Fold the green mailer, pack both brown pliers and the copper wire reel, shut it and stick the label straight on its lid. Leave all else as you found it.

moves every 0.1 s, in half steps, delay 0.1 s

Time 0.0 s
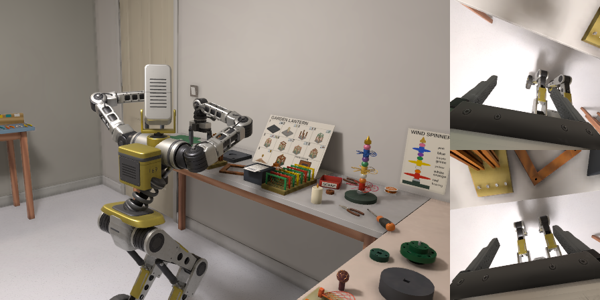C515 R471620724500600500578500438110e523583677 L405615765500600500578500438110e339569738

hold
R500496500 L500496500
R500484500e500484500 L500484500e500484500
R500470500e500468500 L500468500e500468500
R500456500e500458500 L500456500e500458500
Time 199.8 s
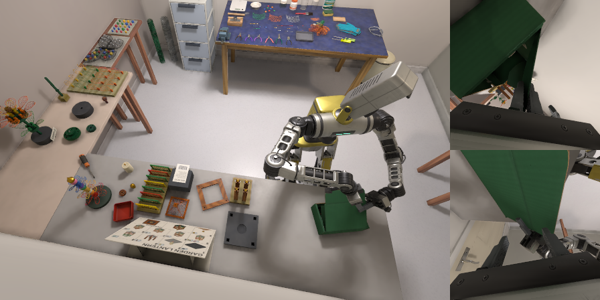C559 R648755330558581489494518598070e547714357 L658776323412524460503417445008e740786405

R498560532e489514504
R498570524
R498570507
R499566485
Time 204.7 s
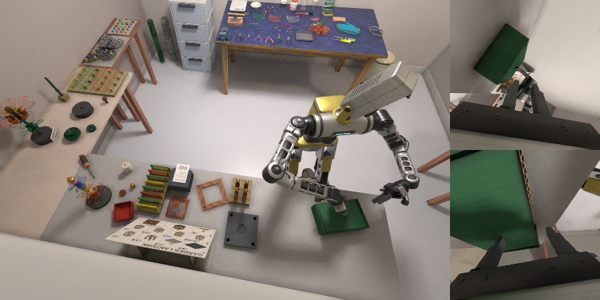C559 R647788333558582501492505600084e548729354 L683775333412516456502407462026e750782425

R493452498501500502500 L501494497502498499500
R475428489489502504500e480458515 L502490499515492499500
R451426481475502507500e464450529 L504490501529488499500
R428438470469502508500e447462543 L506490500535486498500
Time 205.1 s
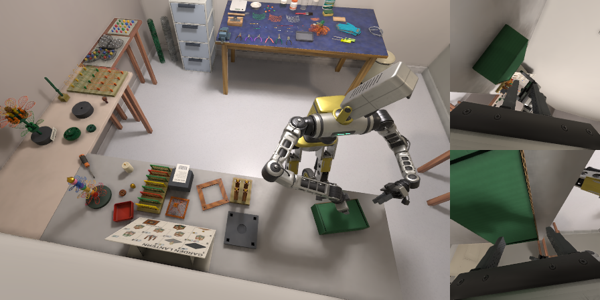C559 R645780332556583498492507599085e546725356 L683774332413518455503409458026e752780424

R414456466467502509493e442480552 L508492497536484500500
R407464464465504510500e440488559 L508492497536484500500
R406466465465504510493e443496562 L511492501536484500500
R406466465466502512493e444500566 L513496500536484500500
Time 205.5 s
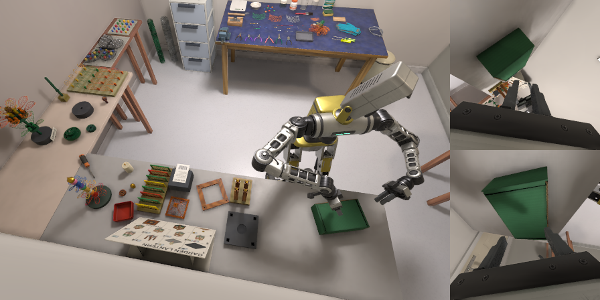C559 R627769325551583476493531595078e533719367 L685772332418531452508423437026e759771423

R407464462466502512500 L513496500538484500500
R407464462465504510500 L513496500537486498500
R406464465465504510500 L513496502535486498500
R406464465465502510500 L515498501536484500500
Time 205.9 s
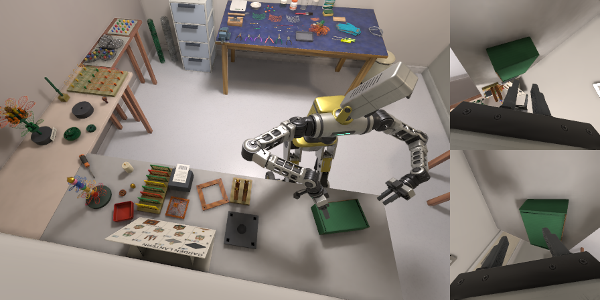C559 R607761317544577454492554584071e522720381 L687771332424545453516443419026e763763419

R407464464465502510500 L515498501536484500500
R407462464465504510500 L515500501537484498500
R407462464466504512500 L515500501537484498500
R406462465466504512500 L516500503536484500500
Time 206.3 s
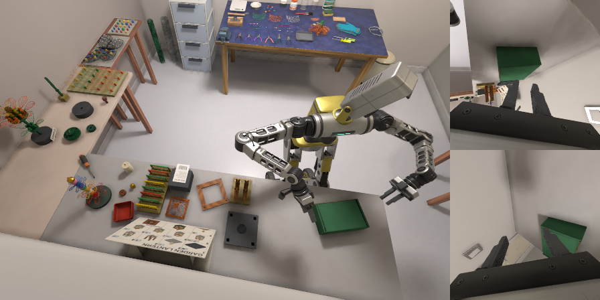C559 R587753309538566435489573567071e515725396 L691771332429557458526466409026e764759415

R406462465465504510500 L514500504536486500500
R406460467465502510500 L512500504535486498500
R409462468465502510500 L510500503534486499500
R425466473465504510500 L505502502521490499500
